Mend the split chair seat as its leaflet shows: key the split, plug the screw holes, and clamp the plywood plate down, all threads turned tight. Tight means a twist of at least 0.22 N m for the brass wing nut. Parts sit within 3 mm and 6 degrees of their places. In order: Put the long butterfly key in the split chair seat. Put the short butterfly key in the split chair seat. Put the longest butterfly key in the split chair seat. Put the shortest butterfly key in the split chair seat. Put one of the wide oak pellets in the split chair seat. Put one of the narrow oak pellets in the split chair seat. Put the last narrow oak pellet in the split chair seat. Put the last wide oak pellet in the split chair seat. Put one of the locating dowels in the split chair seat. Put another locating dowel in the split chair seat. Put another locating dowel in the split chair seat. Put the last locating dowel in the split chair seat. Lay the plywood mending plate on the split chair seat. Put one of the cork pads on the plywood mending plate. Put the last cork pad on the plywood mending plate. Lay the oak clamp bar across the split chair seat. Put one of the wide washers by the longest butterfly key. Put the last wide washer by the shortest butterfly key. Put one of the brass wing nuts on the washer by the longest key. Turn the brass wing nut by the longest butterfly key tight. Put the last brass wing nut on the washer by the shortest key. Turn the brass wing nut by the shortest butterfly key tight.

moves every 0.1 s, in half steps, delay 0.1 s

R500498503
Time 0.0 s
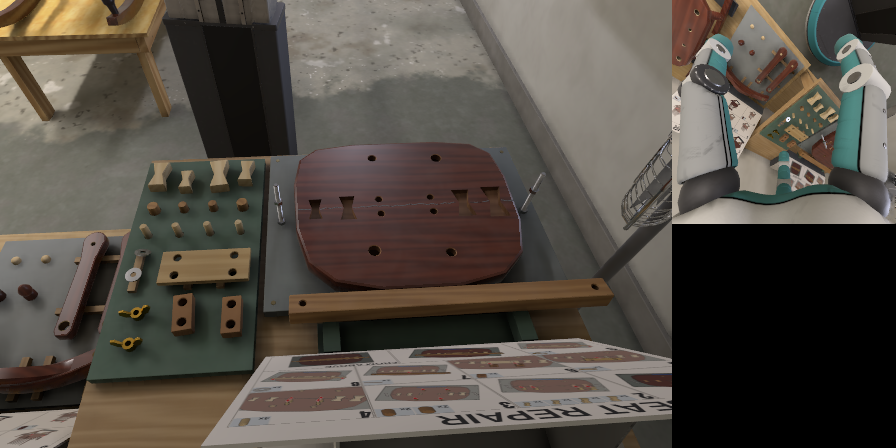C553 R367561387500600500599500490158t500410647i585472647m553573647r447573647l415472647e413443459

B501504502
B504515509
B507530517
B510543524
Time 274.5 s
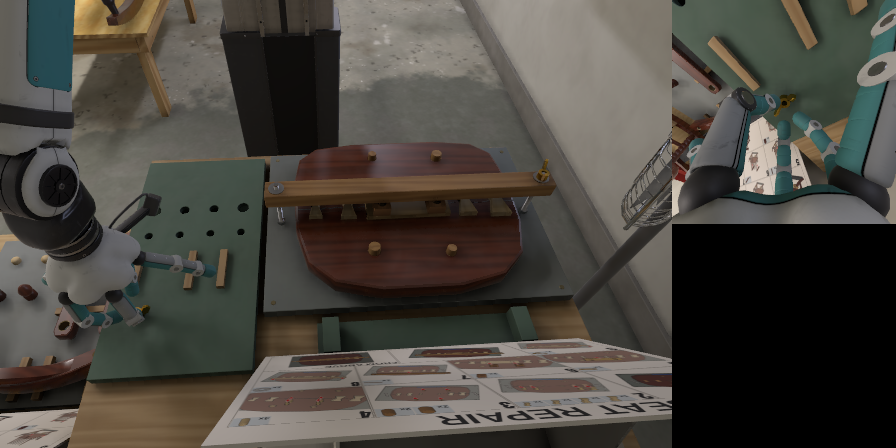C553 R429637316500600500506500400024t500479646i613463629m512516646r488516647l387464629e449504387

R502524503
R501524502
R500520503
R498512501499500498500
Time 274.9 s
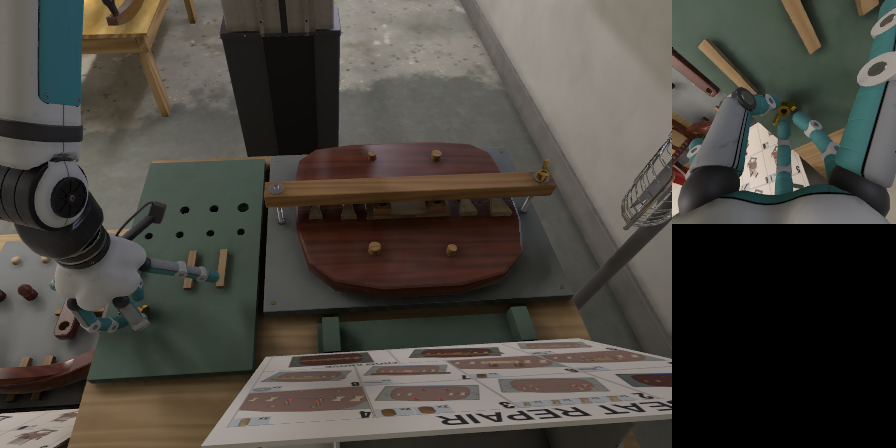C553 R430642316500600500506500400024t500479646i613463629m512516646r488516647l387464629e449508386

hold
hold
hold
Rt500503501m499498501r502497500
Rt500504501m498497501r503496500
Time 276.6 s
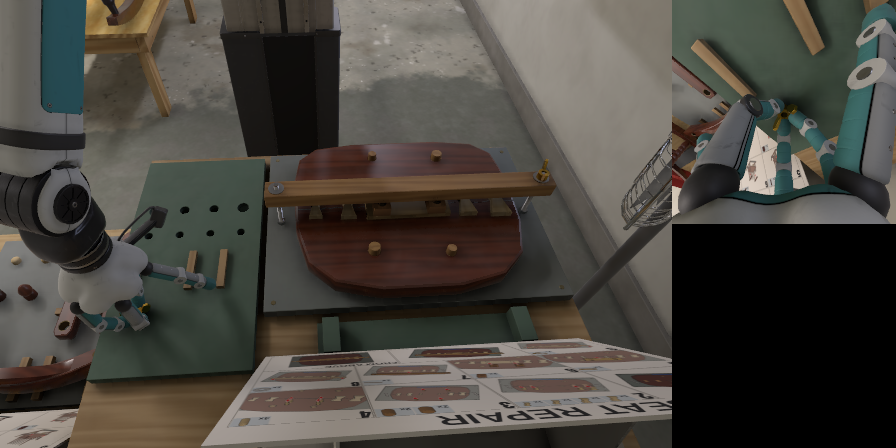C553 R429644316500600500506500400011t500486647i604466637m508511647r492511647l396466637e448509386

R501490502t500510494i497501502r506491494l506502504
R501474502t500511494l507502504
R502450503500498500500i498501501m494492495
R504428505500492500500
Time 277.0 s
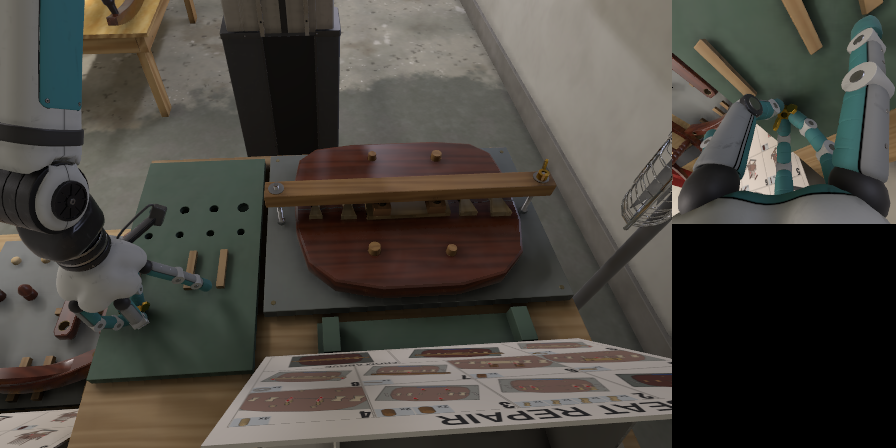C553 R430641316500600500506500400011t500486646i599468641m508511647r492511647l404469642e448507387

R508410511500478500500i497501502l504501502
R519398519500458500500i497501502m493493495
R529400526500442500500
R537414533502434499500
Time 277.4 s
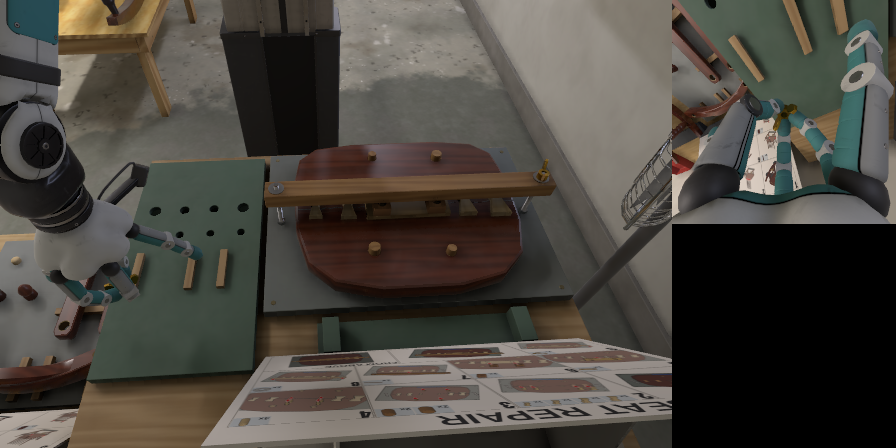C553 R432623318500600499523499403011t500486647i596469643m508511647r492511647l409470644e450492391

R541434539503432500500l502501501
R544450542500430500500
R548462544500430500500
R549472546502430499500
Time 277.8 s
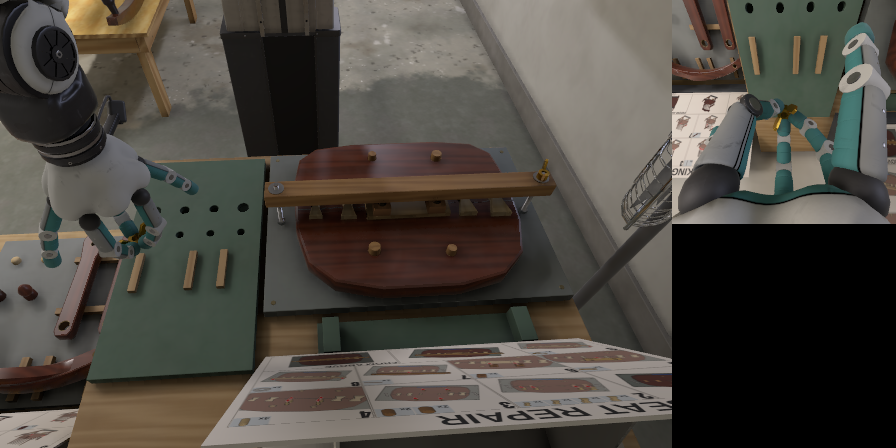C553 R440608326500600499568499427011t500486647i594469643m508511647r492511647l410471645e456476399

R552482546502430499500
R552488546500430500500
R554494550500430500500
R555496551502432499500
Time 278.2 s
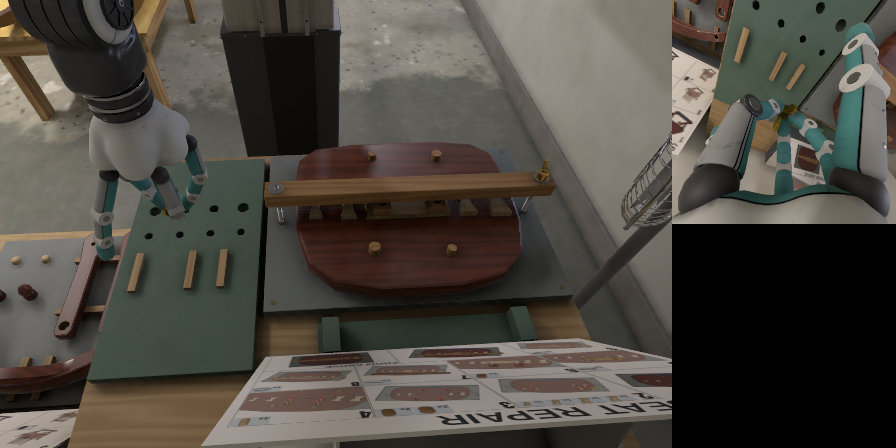C553 R452604335500600500596500471011t500486647i594469643m508511647r492511647l411471645e461468405

R558500554502432499500
R562504556500432500500
R564508560500436500500
R565514561502444499500
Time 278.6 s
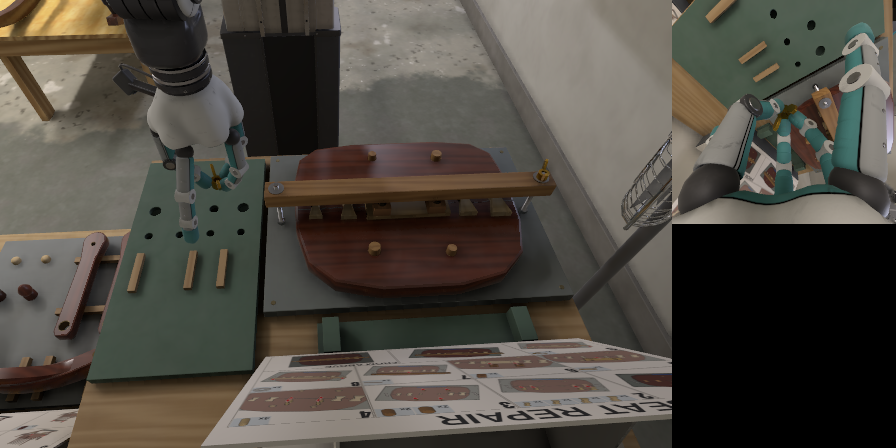C553 R464605347500600500597500522011t500486647i594469643m508511647r492511647l411471645e468462410

R558522554502458499500
R546530543500474497500
R531530529499486498500
R515526517500494500500
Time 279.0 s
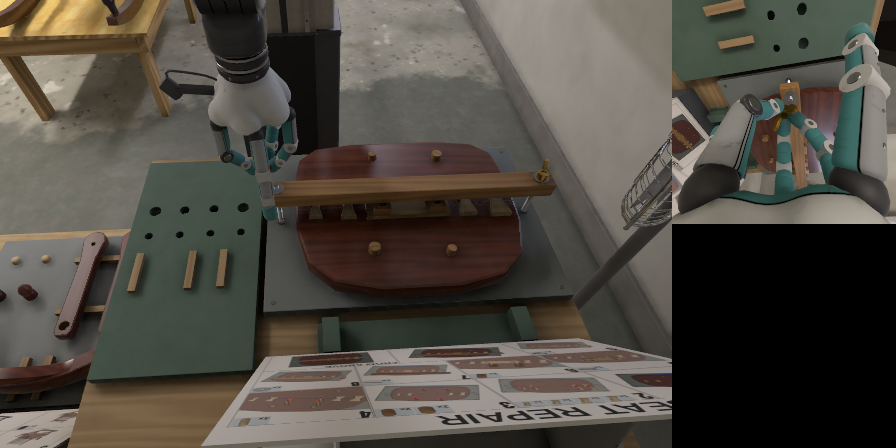C553 R477610358500600501585499553011t500486647i594469643m508511647r492511647l411471645e474461412

R503518508
R498508504
R497500502499500498500
hold
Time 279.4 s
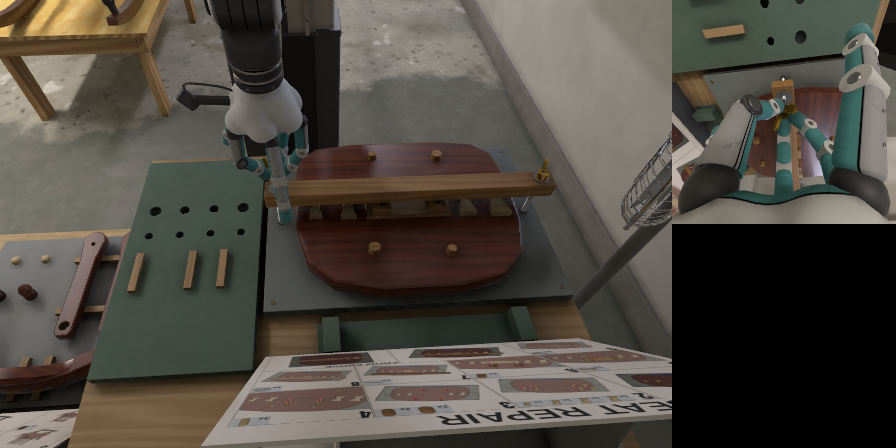C553 R479614360500600501584499555011t500486647i594469643m508511647r492511647l411471645e475463410

hold
R500506500
R499514498497500500500
R498518501
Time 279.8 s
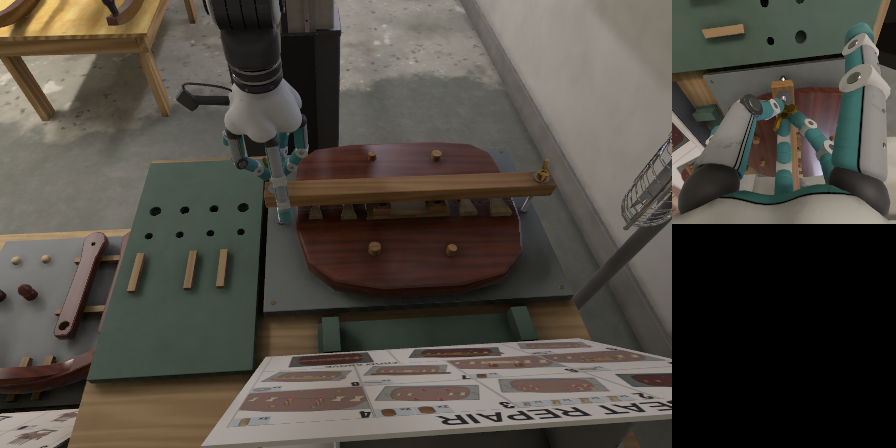C553 R479614360501600501584499555011t500486647i594469643m508511647r492511647l411471645e475463410

R498518504
R498512501
R498508501
hold
